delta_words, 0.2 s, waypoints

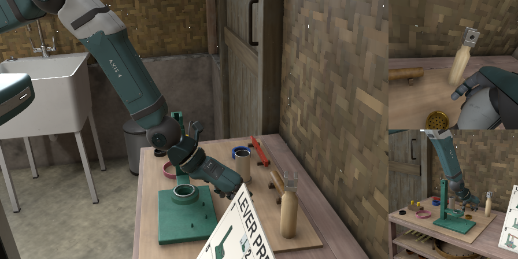R 62 517 715, 27 91 31, 76 0 -65, 39, tips 15 9 125, 16 84 126, 6 44 74. Base. Camera 584, -3 42 91, 100 7 0

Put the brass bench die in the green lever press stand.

R right 3 down 13 away 2 open 1t500500500i500500500m500500500 B500500500
